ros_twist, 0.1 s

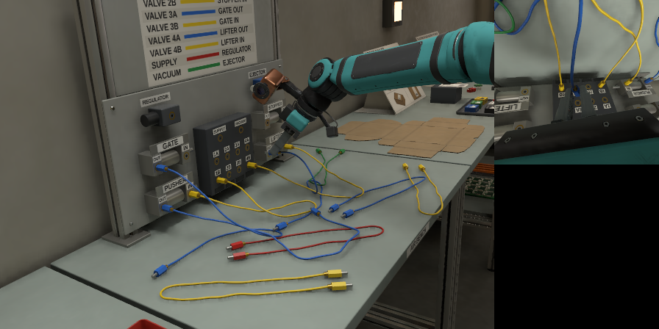R 827 248 129, 39 50 -77, -79 62 1, 14. Camera -236 702 472, 90 -31 -31, -35 -93 -7

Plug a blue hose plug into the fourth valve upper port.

twist: {linear: {x: 0.097, y: 0.026, z: -0.009}, angular: {x: 0.00, y: -0.01, z: -0.64}}
gripper: {position: 0.000}
